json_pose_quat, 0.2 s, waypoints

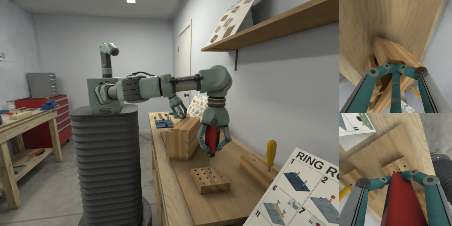R 478 -624 209, 0 0 -100, -52 85 0, 32, tips 0 -17 144, 27 8 143, -24 13 145. L 506 -107 185, 42 -32 -85, 87 43 26, 0, tips 0 9 146, 5 -3 144, -8 -3 146. Base. Camera 221 -1138 462, 18 96 -22, 98 -18 -1
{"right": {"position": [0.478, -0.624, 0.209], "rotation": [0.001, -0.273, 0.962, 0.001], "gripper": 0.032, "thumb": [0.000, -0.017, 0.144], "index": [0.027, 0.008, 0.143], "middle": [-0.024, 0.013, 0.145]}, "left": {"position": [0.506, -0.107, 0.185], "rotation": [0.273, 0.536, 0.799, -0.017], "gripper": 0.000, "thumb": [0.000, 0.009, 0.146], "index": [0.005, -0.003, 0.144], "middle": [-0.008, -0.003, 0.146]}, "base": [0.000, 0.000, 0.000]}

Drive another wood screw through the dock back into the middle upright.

{"right": {"position": [0.480, -0.627, 0.208], "gripper": 0.018, "thumb": [0.000, 0.017, 0.117], "index": [-0.014, -0.010, 0.112], "middle": [0.022, -0.013, 0.102]}, "left": {"position": [0.507, -0.107, 0.183], "rotation": [0.271, 0.536, 0.799, -0.017], "thumb": [0.000, 0.007, 0.145], "index": [0.004, -0.003, 0.144], "middle": [-0.005, -0.001, 0.144]}, "base": [0.000, 0.001, 0.000]}
